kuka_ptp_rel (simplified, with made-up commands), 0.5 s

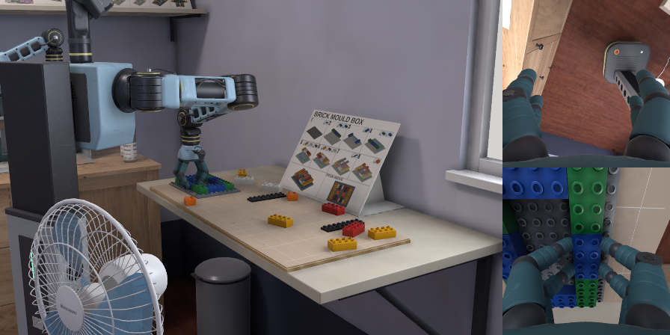R joints 89 34 -110 109 -97 70 100, 402 -92 37, -1 1 -100, -91 40 2, 25, tips 19 -20 129, 19 21 130, -19 21 130, -19 -20 130. L joints 94 104 -64 125 -73 115 -65, 283 421 298, 0 0 -100, 0 -100 0, 112, tips 19 66 131, 19 -66 131, -19 -66 131, -19 66 131. Torso joints 737. Base. Camera -1062 -1314 510, 81 54 -22, 55 -83 -1

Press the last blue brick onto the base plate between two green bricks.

R: PTP_REL {A1 1.45, A2 0.84, A3 1.00, A4 1.61, A5 1.18, A6 1.46, A7 0.28}
R: GRIP(28.9)
R: SET_thumb({thumb_x 0.0, thumb_y -26.3, thumb_z 10.5})
R: SET_index({index_x 0.0, index_y 39.5, index_z 19.6})
R: SET_middle({middle_x 0.0, middle_y 41.2, middle_z 21.5})
R: SET_ring({ring_x 0.0, ring_y -39.2, ring_z 20.4})
L: PTP_REL {A1 0.16, A2 0.40, A3 0.11, A4 0.30, A5 0.20, A6 0.06, A7 -0.05}
